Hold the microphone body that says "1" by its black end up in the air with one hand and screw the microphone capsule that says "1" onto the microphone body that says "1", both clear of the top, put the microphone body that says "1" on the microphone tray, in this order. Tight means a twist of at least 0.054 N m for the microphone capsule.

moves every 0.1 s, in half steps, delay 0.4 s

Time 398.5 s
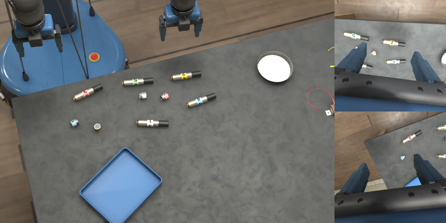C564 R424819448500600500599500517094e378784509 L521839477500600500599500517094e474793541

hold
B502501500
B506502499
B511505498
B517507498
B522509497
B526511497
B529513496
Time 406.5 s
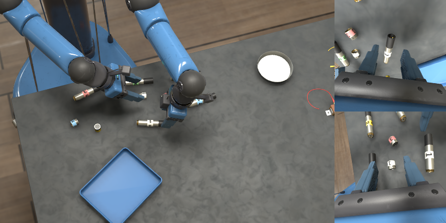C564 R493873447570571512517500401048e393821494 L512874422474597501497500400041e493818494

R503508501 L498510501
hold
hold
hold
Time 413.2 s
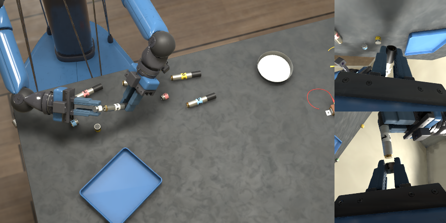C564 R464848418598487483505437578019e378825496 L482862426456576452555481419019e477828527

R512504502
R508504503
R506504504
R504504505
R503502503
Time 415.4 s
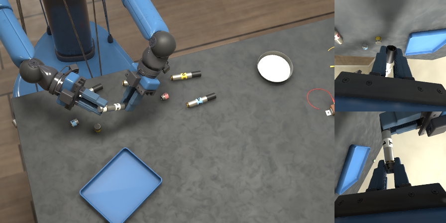C564 R467849419587523456541417538019e372827511 L482862426456576452555481419019e477828528

R501502502527520512500
R501500502527518512500
R502500499528518514500
R503500501528518514500
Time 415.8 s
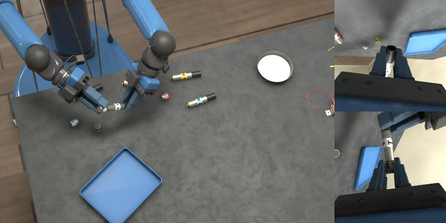C564 R467849419577541451553417514019e373827511 L482862426456576452555481419019e477828528

R501500502528518514500
R501500502528518514500
R503500501527518512500
R503500501527518512500
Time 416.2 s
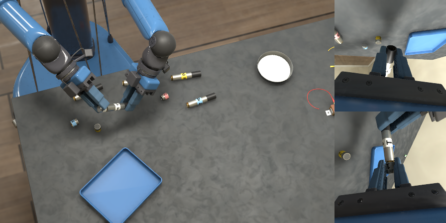C564 R467849419564559450562422488019e377827507 L482862426456576452555481419019e477828528

R501500502528520514500
R501500502528520514500
R500500500527518512500
R502500499527518512500
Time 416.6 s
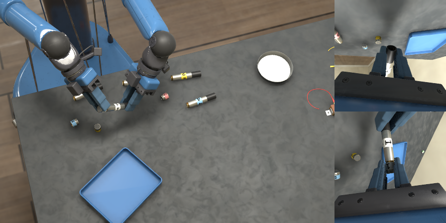C564 R467849419550574456566434464019e385825500 L482862426456576452555481419019e477828528

R503498501528518514500
R501498502528518514500
R501500502527518512500
R501500502525518513500
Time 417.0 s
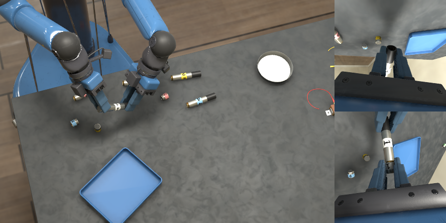C564 R467849419537586464565448445019e391822494 L482862426456576452555481419019e477828528

R501498502523516512500
R501498502517512508500
R501498502510506504500
hold
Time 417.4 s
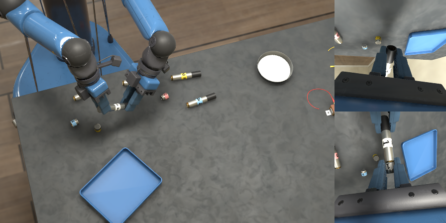C564 R467850419524595479560469427019e399817486 L482862426456576452555481419019e477828528

hold
R501498502499500498511
hold
hold
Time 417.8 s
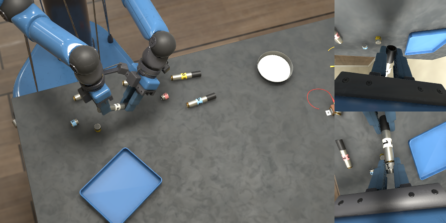C564 R467849419515598490555483418019e404812480 L482862426456576452555481419019e477828527

hold
hold
R499502498504498494500
R499502498510496487500
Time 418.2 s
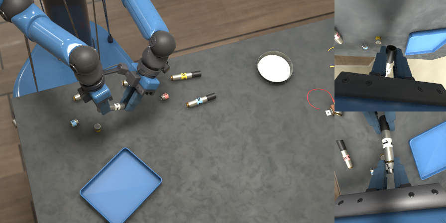C564 R467849419515598490554483418026e404812480 L482862426456576452555481419019e477828527

R499502498513496479500
R500502500517496473500
R498502501519494472500
R500500500519494472500
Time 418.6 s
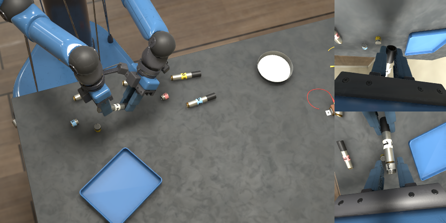C564 R467850419519598492555483418030e403813479 L482862426456576452555481419019e477828527

R501500502518494471500
R501498502518494471500
R500498500520494470500
R500496500518494471500
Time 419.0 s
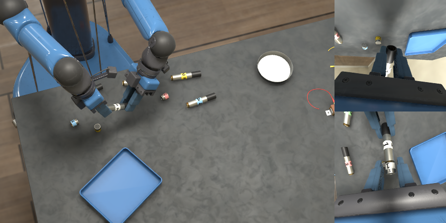C564 R467850418535594504555483418030e399813478 L482862426457576452555481419019e477828527

R498498501519494472500
R498498501519494472500
R497496499519494472500
R497496499519496472500
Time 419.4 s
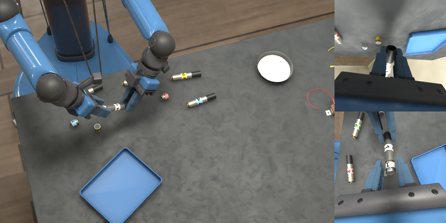C564 R467850419556580520554483418030e393814475 L482862426457576452555481419019e477828527

R497498499514496477500
R497498499505492481500
R497498499475476476500
R500500500440458467500
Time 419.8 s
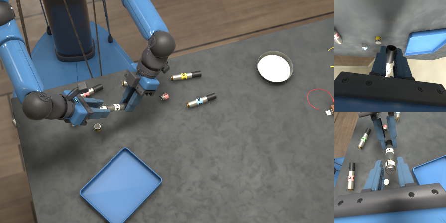C564 R466849419569565532555483418030e391813472 L482862426457576452555481419019e477828527

R500500500425448462500
R501500502423446461500
R500500500423446461500
R500500500423446461500
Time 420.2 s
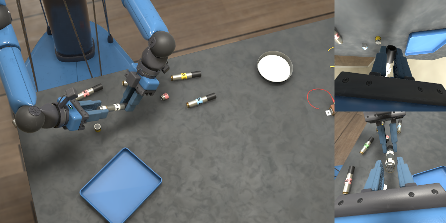C564 R466849418576552539561464429030e390811469 L482862426457576452555481419019e477828527

R498498501423448463500
R498498501423448461500
R501500502424446461500
R501500502425446462500
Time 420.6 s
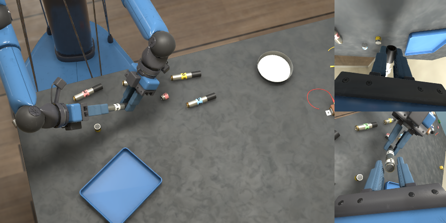C564 R466849418576553539560420491030e390811468 L482862426457576452555481419019e477828527

R500500500423446461500
R500500500423446461500
R500500500423448461500
R500498500423448461500
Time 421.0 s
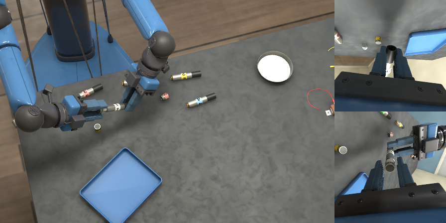C564 R466849418576553539525422558030e390811469 L482862426457576452555481419019e477828527

R498498501423446461500
R500498500423446461500
R500500500424448461500
R500500500425448462500
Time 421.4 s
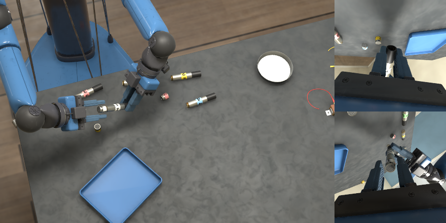C564 R466849418576553538482461590030e390811469 L482862426457576452555481419019e477828527

R500500500423446463500
R501498502423446461500
R501500502423446461500
R500500500428450463500
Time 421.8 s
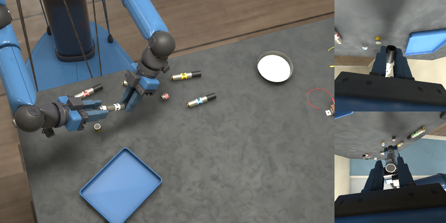C564 R466849418576552538443525578030e389811469 L482862426457576452555481419019e477828527

R500498500456470478500
R498498501485490491500
hold
R500500500
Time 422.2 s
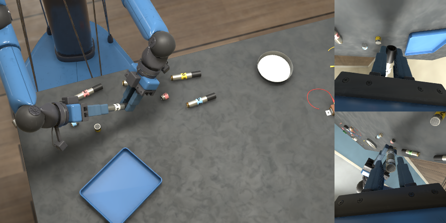C564 R466849418576553538437575521030e390811469 L482862426457576452555481419019e477828527

hold
R500500500500500500483
hold
hold
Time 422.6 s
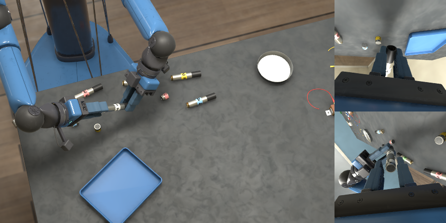C564 R466849418576552538444583497030e389811469 L482862426457576452555481419019e477828527

hold
hold
hold
R501498502506504504492
R501498502536524519500
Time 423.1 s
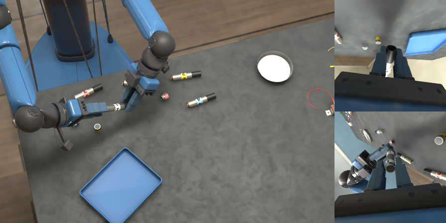C564 R466849418576552538444583497019e389811469 L482862426457576452555481419019e477828527

R501500502566546533500
R500500500578556541500
R500500500583558541500
R500498500583556541500
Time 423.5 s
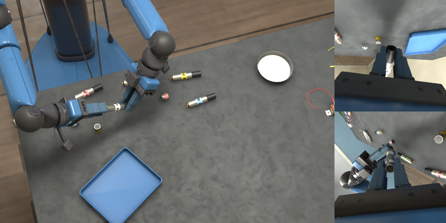C564 R466849418576553538439579512019e390811469 L482862426456576452555481419019e477828527

R500498500583556541500
R500500500583558541500
R501500502583558541500
R500498500581558542500
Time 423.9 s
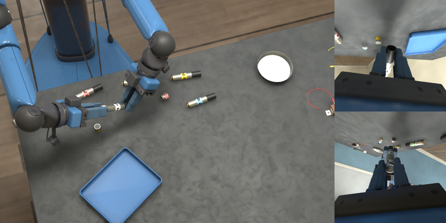C564 R466849418576553538439539569019e389811469 L482862426457576452555481419019e477828527

R500498500581558542500
R500500500583558541500
R502500499583558541500
R502498499581558542500
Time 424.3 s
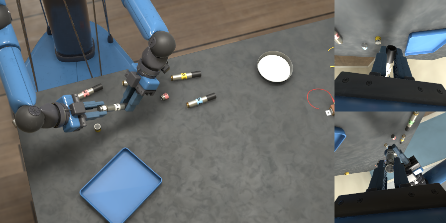C564 R466849418576553538475470592019e390811469 L482862426457576452555481419019e477828527

R500498500581558542500
R500500500583558541500
R500500500583558541500
R500500500581558542500
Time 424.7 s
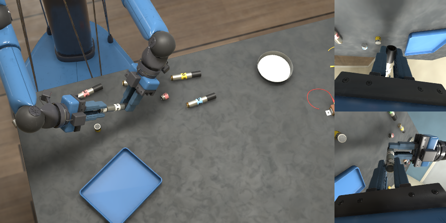C564 R466849418575553539533418547019e390811469 L482862426457576452555481419019e477828527

R500500500581558542500
R500500500583558543500
R500500500583558543500
R500500500581558542500
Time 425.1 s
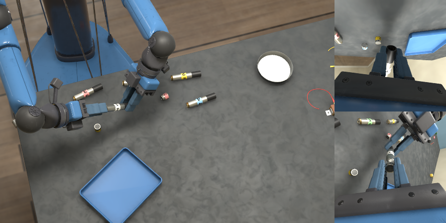C564 R466849418576553539564428473019e390811469 L482862426457576452555481419019e477828527

R500500500581558542500
R500500500582558543500
R500500500582558543500
R500500500581558542500
